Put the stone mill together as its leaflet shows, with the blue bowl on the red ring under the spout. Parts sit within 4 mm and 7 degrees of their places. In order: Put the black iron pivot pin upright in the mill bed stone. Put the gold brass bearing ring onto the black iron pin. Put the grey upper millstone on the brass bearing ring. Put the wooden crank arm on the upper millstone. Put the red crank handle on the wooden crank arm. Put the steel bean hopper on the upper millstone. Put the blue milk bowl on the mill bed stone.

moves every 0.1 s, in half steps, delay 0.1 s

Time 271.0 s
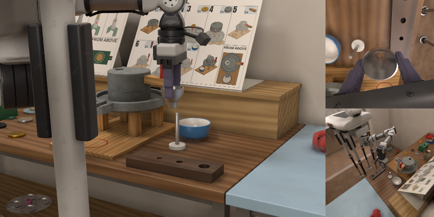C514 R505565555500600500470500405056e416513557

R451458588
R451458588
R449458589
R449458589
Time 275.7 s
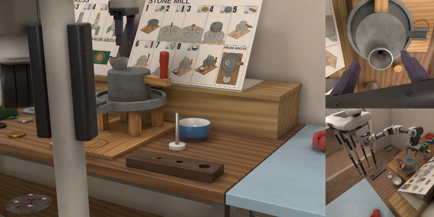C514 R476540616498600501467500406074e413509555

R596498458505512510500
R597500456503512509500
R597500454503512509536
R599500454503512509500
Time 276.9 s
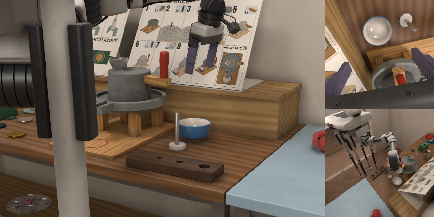C514 R526561593481597512446500416110e452512558

R494606505
R493598502
R495576503e491544510
R498552501
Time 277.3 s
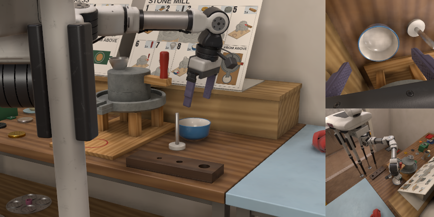C514 R525583593481598512446500416110e449522561

R498528499
hold
hold
hold
R499508502
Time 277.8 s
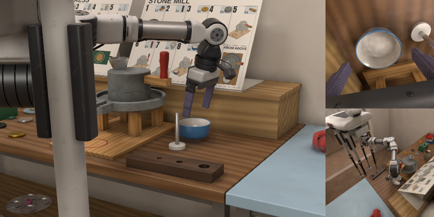C514 R525588594481598512446500416110e448527562

R499518504
R496528505
R494534505
R493536504
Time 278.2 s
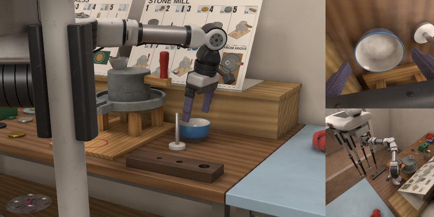C514 R524593594481598512446500416110e448529562

R494532505
R494526505
R495520503
R498512501
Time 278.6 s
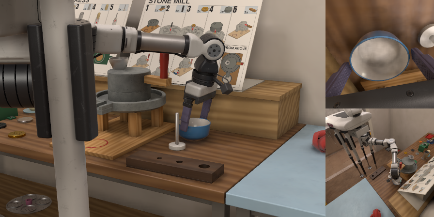C514 R523599595481598512446500416110e447532563

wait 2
R500498500500500500460
R500500500500500500460
R500500500500500500460
hold
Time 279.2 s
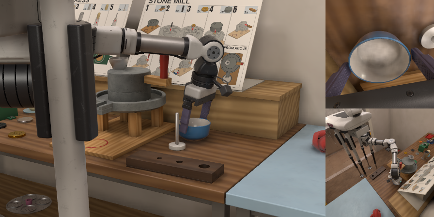C514 R523600595481598512446500416110e447533563

R500500500500500500460
R500500500500500500490
R500500500500500500490
R500500500500500500490
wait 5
R501488498
R502474499
R505448497
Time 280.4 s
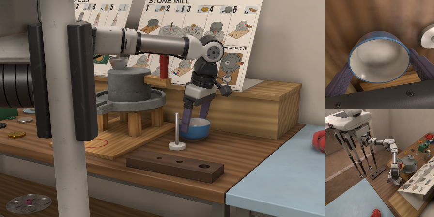C514 R523599595481598512446500416097e447532563

R507424496
R508408494
R505402489500502500500
R489410474500510500500
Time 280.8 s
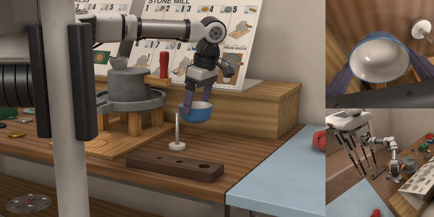C514 R524584594482598512446500416097e448525561

R469428455500520500500
R449458439500528500500
R438484429499534502500
R430500425498540501500
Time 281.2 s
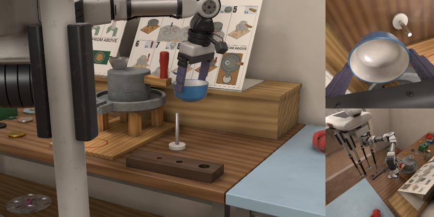C514 R518569585484598515435501424097e438516560

R427506428498544501500e407502491
R425512436498550499500e403514488
R427518443498554499500
R431522452498556501500
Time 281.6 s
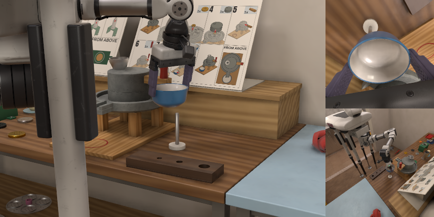C514 R503570571489597519414501449097e418515558

R434526462499556502500
R438528471500556500500
R440528476498556499500
R442528477498556499500
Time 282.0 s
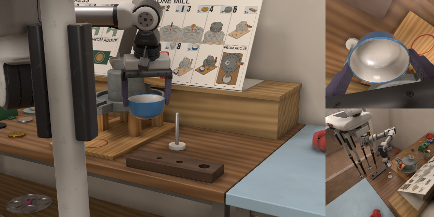C514 R487576561499597522400500494097e394522551

R444530477500556500500
R444528477499554502500
R446526480499552502500
R459520484500540500500
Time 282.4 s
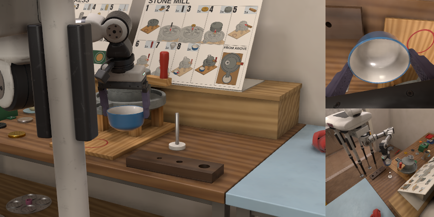C514 R474582557508598520407500536097e377530540

R472514490500526500500
R487506494500514500500
R496502499
hold
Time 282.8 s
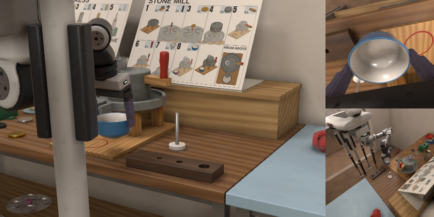C514 R469585555511598519414500551097e372533536

hold
R490504505
R477512514
R464520523
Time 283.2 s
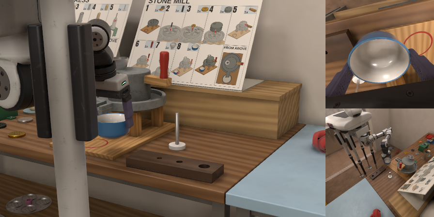C514 R468586556511598519414500551097e371534535

R454524528
R451526531e470528462
R450528533
R455524539499500502500
